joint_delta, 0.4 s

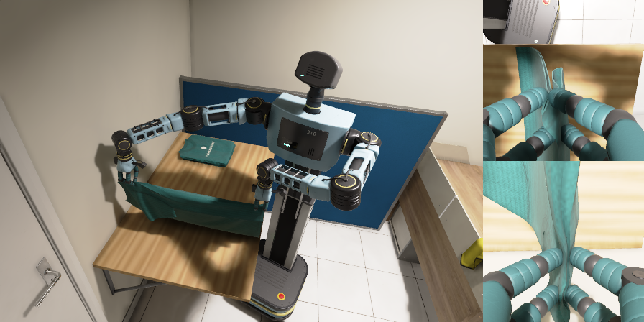R joints 69 62 -72 34 85 -81 -46, 471 -638 327, 1 -1 -100, 96 30 0, 2, tips 18 -7 131, 19 11 131, -19 8 132, -19 -10 132. L joints 89 4 -106 110 -97 75 124, 295 -64 326, 1 0 -100, 95 30 1, 0, tips 18 -5 127, 19 -20 129, -19 -13 132, -19 4 131. Torso joints 933. Base. Camera 1117 208 1259, -71 -33 -62, -48 87 8

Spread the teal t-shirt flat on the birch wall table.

R530556516629490449589498t501530479i500459467m500456463r500543464 L550568543543550540446500t500479484i500537478m500544465r500459463 B500500500
